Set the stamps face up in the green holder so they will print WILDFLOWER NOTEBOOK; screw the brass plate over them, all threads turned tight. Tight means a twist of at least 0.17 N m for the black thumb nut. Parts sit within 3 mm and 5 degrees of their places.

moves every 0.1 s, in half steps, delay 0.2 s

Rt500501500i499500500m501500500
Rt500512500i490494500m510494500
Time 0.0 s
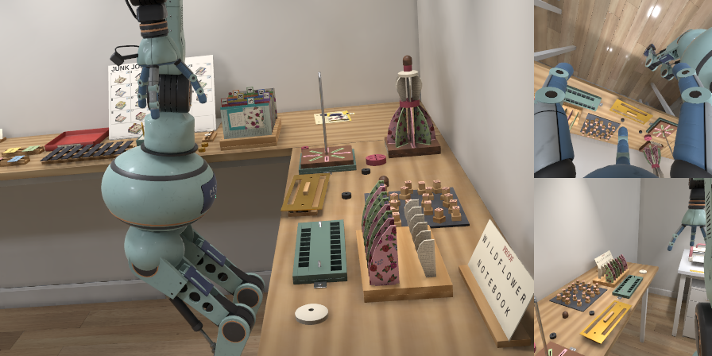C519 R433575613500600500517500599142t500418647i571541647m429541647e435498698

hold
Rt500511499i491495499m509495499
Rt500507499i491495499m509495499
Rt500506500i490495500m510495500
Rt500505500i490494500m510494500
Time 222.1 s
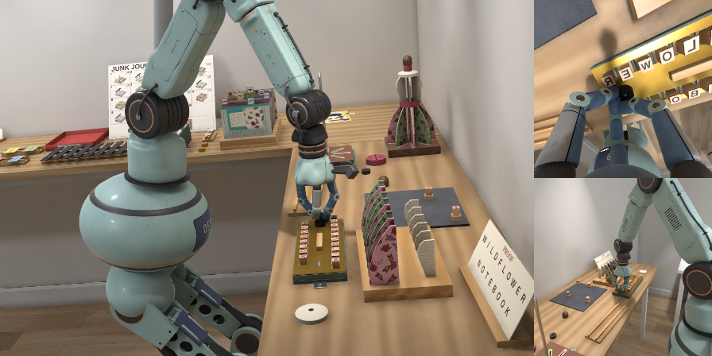C519 R510646595500600500414500449009t500485647i491505633m493490639e470513627

R499498492t500495500i524510513m488515508
R498498493t500494500i521509510m487515508
Rt500495500i523509510m487517508
R500500497t500496500i524508509m491513504
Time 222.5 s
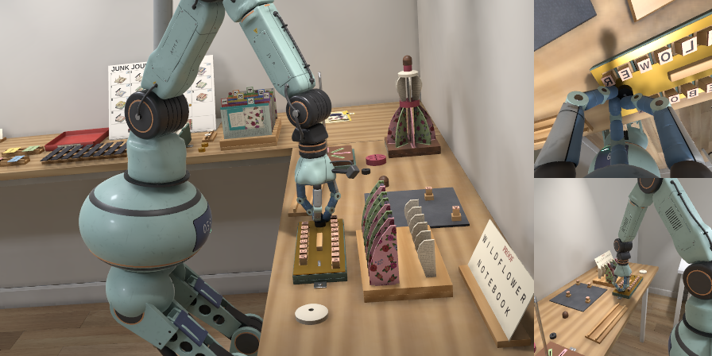C519 R510645595500600500414500449009t500482646i500507639m487495642e470513627

R501496498t500499500i525508509m500508501
R501492498500482500500t500501500i526507509m503503499
R501492496500440500500i523506507m504500499
R500496497500422500500i506501502
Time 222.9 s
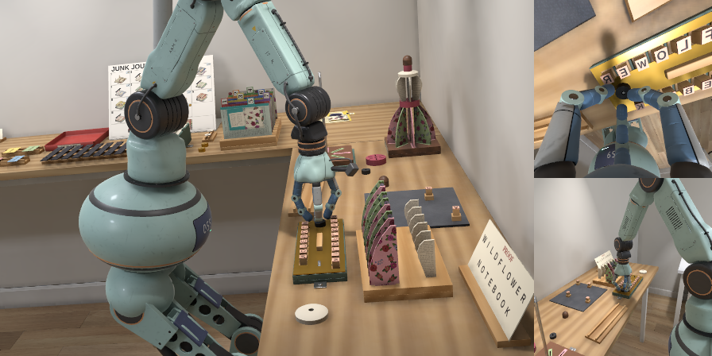C519 R510644595500600500415500448027t500478647i514510644m479511648e469513627

R500504500500450500500i492497498
R500510500i488496497
R500514500501498498500i490497497
R500512500
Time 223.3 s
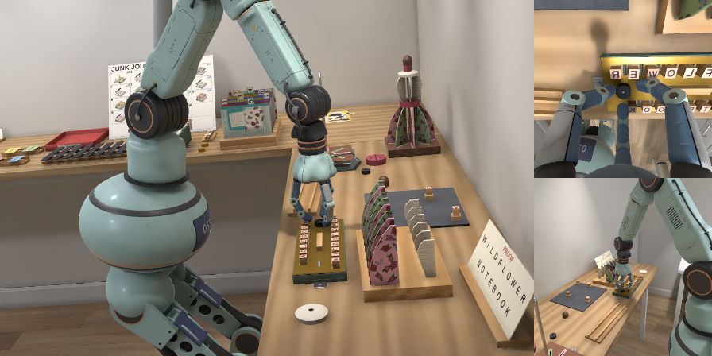C519 R510644594499600500442500419031t500479647i526513649m482511647e469512627

R500506500500500500500
hold
hold
Rt500503500i497498500m503498500
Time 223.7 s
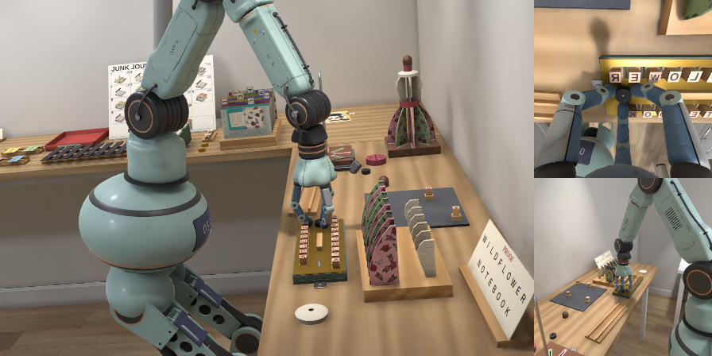C519 R510646594500600500442500419026t500479647i519511646m482511647e470513626

Rt500505500i496498500m505497500
Ri496498500
Rt500499500i501500500m505497500
Rt500505498i495497498m505497498
Rt500517491i480488488m519489487
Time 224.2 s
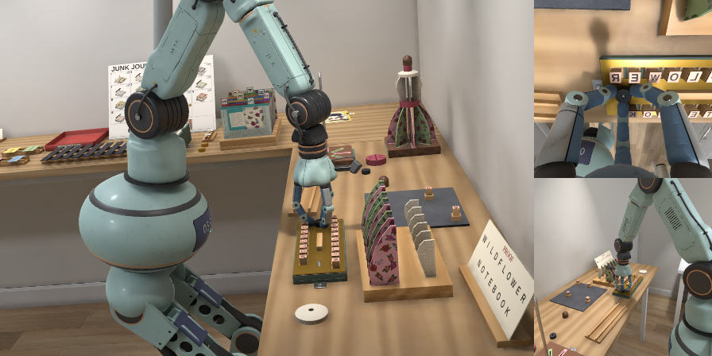C519 R510646594500600500442500419022t500480647i518510647m485508648e470513626

Rt500528484i468481476m530483476
Rt500524486i472483480m526485480
Rt500523488i473484482m525486482
hold
R498500499t500522488
R497500497500510500500
R497500497500522500500t500524487i472482480m527485481
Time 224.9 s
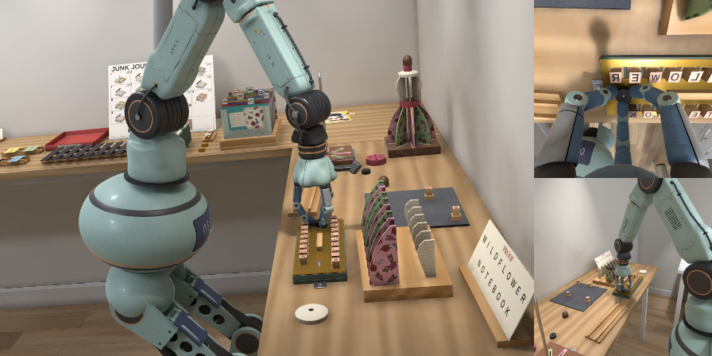C519 R510646594500600500442500419018t500483646i516510646m487507646e470514626

R496500499500530500500t500527484i469481476m530484477
R496500499500538500500t500529482i465480473m532481473
R496500499500542500500t500531480i463481470m532480471
R497500497499542502500i462483470m530479472
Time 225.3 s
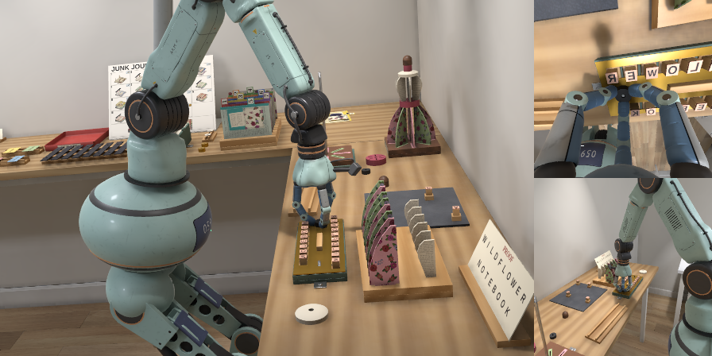C519 R510646594500600500429500429017t500482646i517507646m489508646e470513626

R497500497499530502500i461485470m528478473
hold
R498500496500504500500i458488470m525476474
hold
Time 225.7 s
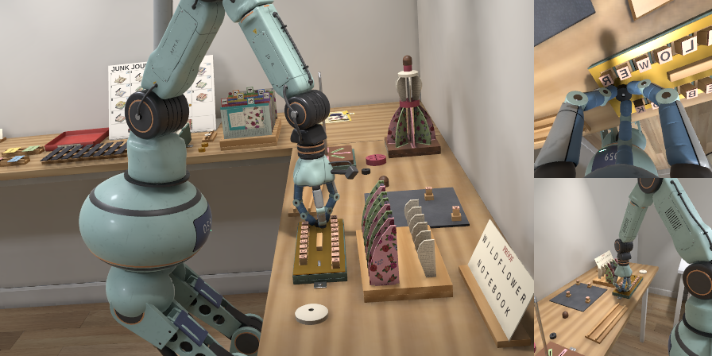C519 R509646595500600500414500448017t500483646i520503646m492510645e470513626

hold
Rt501531480i457490470m525474474
hold
Rt501531480i457491470m524473474
Rt501531480
Rt501531480m524473474
Rt501531480i456491469m524472474
Rt502531480i456492469m523472474
Rt502531480
Rt502531480i456492469m523471474
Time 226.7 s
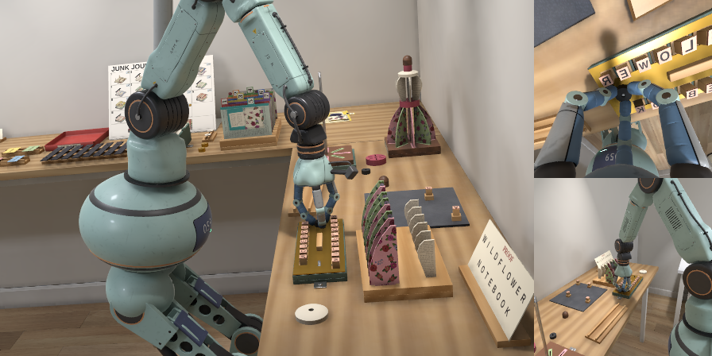C519 R509646595500600500415500448017t500482646i519504646m491509645e470513626

Rt502531480i456492469
Rt501523487i465490478m522481481
R500498497t500507497i489498496m506493496
R501498498t500499500i501500500m499501500
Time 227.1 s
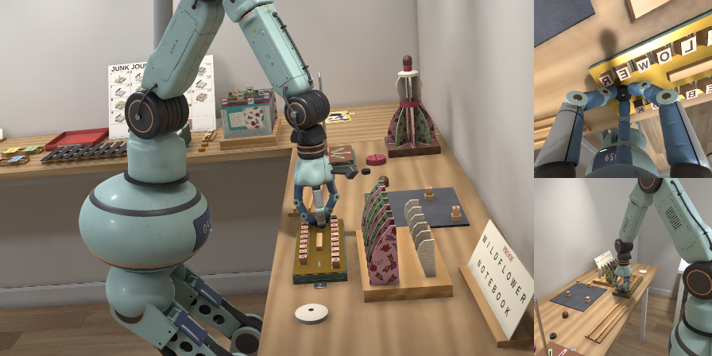C519 R509646594500600500415500448017t500482646i518506646m490508645e470513626

R503498500t500498500i502501500m498501500
hold
R501498498
R501496498
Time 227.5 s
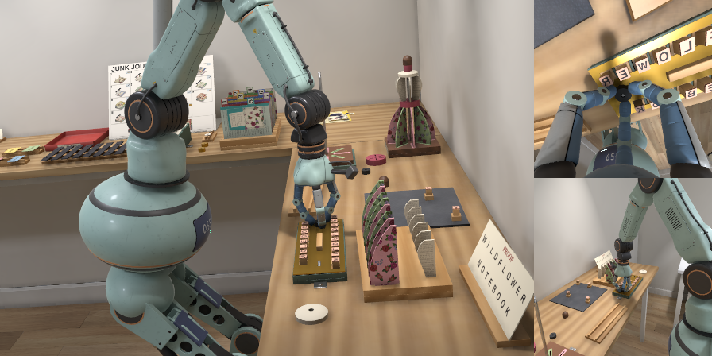C519 R510646594500600500414500449021t500480647i520505647m489510646e470513626

R501492498m501499499
R502488504i499500500m501498499
R508492522500496500500
R516498544500492500500m497500500
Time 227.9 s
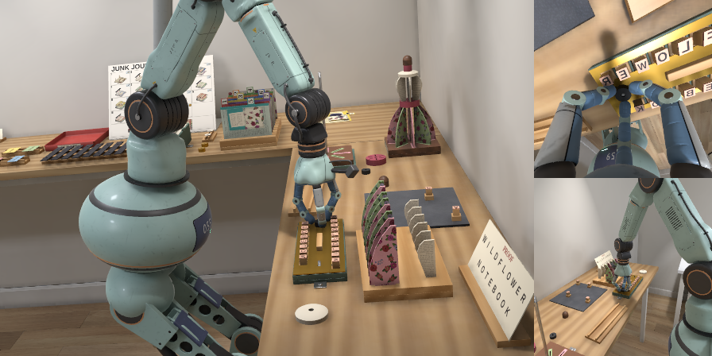C519 R510645594500600500414500449023t500480647i521506646m487511646e470513627

R529500575500486500500i498501500
R541504605502480501500i492495498m496501501
R547502617502476501500i490495497
R546500614503478500500i496499499
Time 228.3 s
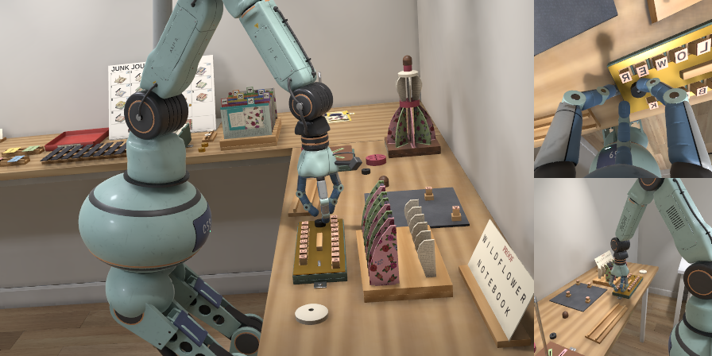C519 R513644603500600499417500444028t500480646i527511648m486510645e470512631

R546500614503478500500i499501500m498500501
R546500614501478498500i500503500
R548500616501478498500
R546500614502478501500m499500500
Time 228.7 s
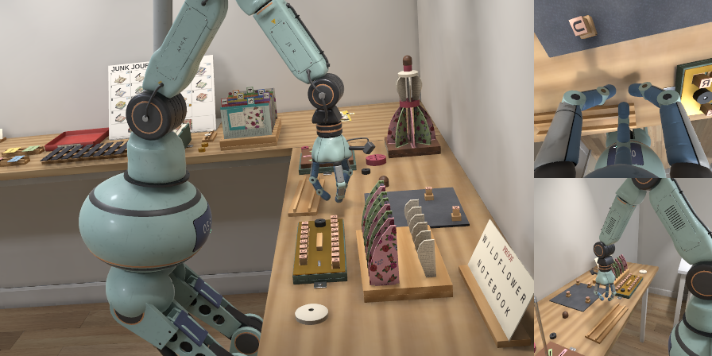C519 R524644628500600500428499431023t500480646i517508646m484510646e474512641

R548500616502476501500m499500500
R547502617501476498500
R545502613501478498500
R546500614503478500500
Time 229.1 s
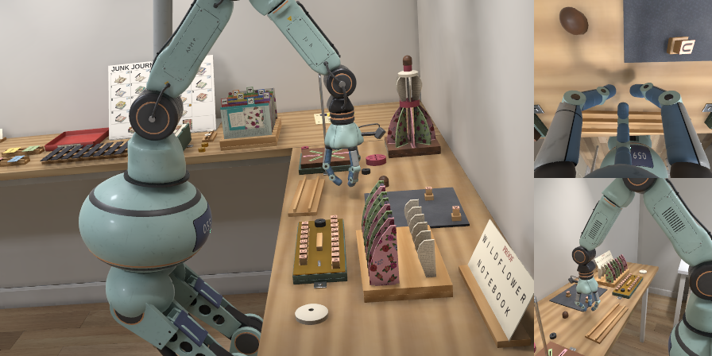C519 R533644650499600499439499421024t500480646i518510646m483510647e479515651

R546500612503478500500
R544502605503480500500
R533506580501484498500
R520508549501490498500
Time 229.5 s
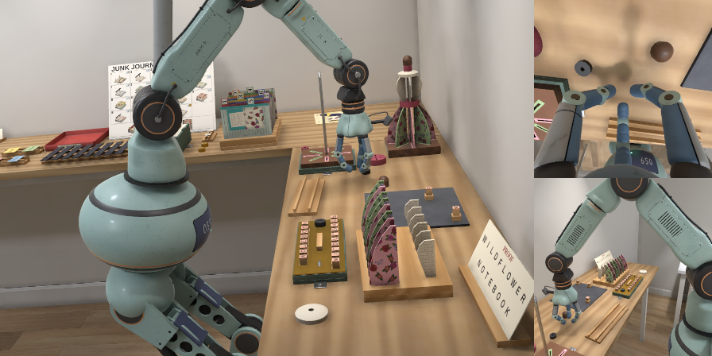C519 R544644677500600499455499411025t500480646i518510646m482510647e485521662

R510506523
hold
hold
R500500500500498500500t500498500i501501500m499501500
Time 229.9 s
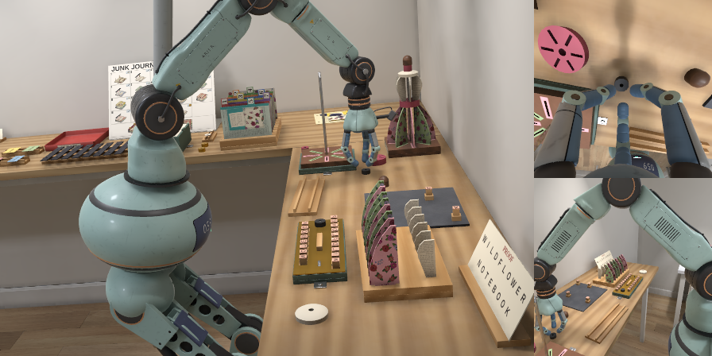C519 R549645690500600500462500407025t500480646i518510646m482510647e488525668

R504502501500496500500t500496500i503502500m496502500
R509502502500494500500
R506506502
R503508503500498500500
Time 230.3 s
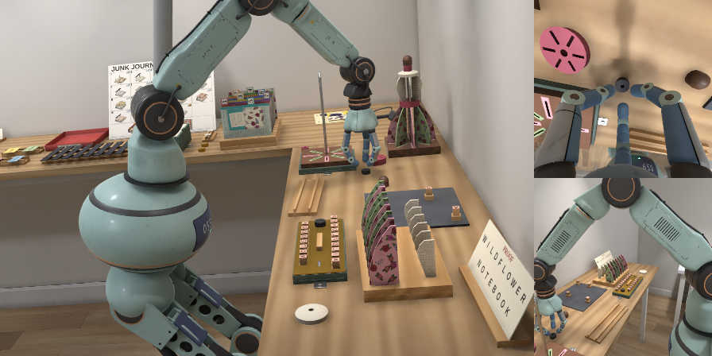C519 R549645690500600500464500407027t500478646i519511646m481511647e488526668

R502514501
R500520500
R500520500
R500516500
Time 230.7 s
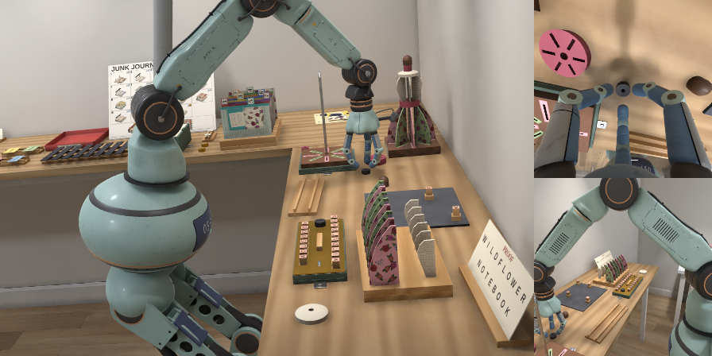C519 R550647691500600500466500406032t500476647i521512646m479512647e490527669

R500508500
hold
hold
Rt500507500i494497500m507496500
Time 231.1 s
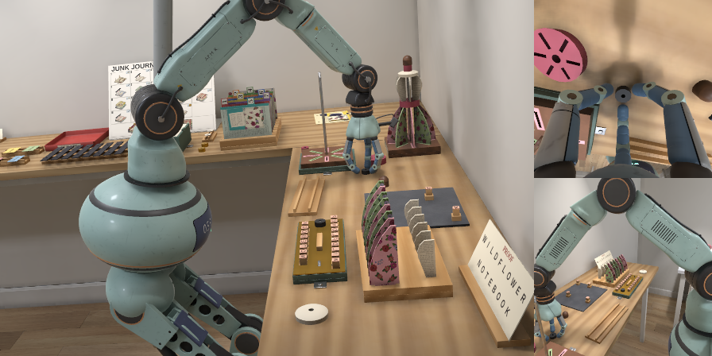C519 R550651691500600500465500406032t500476647i521512646m479512647e491529669

hold
Rm506497500
hold
Rt500502500i497498500m503498499
Rt500503499i496497500m504498498
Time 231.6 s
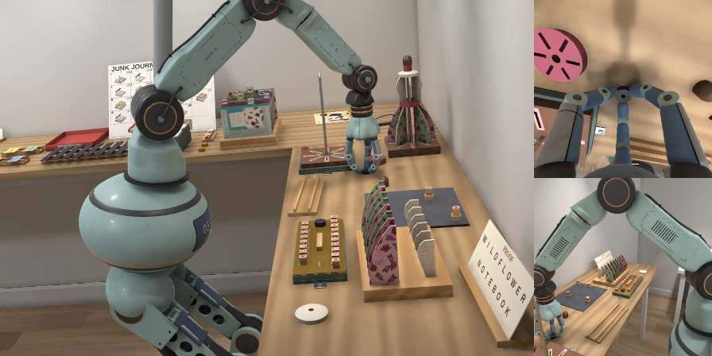C519 R550650691500600500465500406022t500482647i517510647m484510647e491529669

Rt500505499i494496499m505497497
Rt500505498i493496498m506496496
R500502500t500506498i493495497m507496497
Rt500506497i492495496m508496497
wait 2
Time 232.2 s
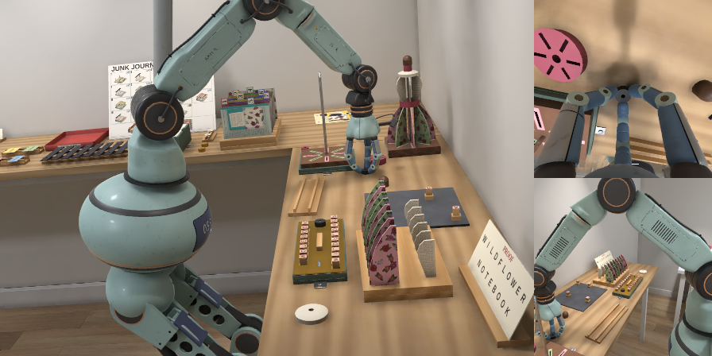C519 R550650691500600500465500406020t500482647i516509648m484509646e491529669

R500488497
R498472490500496500500
R489456466500486500500
R480450435500476500500
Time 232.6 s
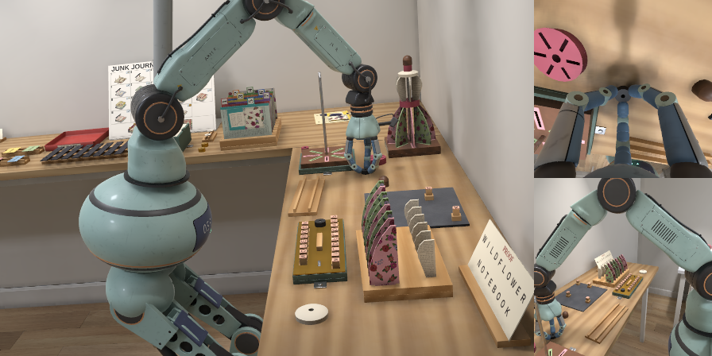C519 R550650691500600500466500406019t500482647i515509647m484509647e491528669

R473460403500464500500
R464478382500454500500
R460490371500450500500
R460496371499450502500
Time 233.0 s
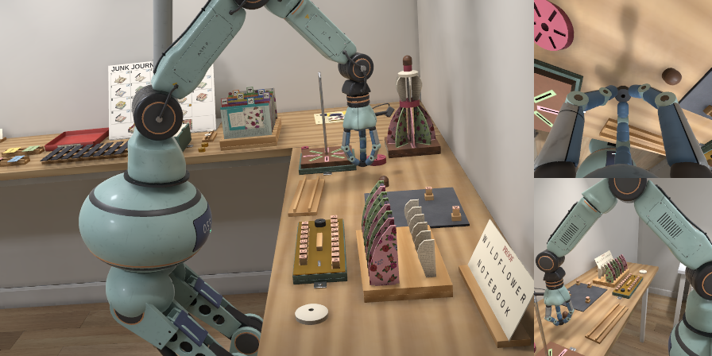C519 R547640677501600500482500402019t500483647i515509647m485509647e484520662

R460500371499450502500
R460502371499450502500
R460500371499450502500
R460500371498450499500
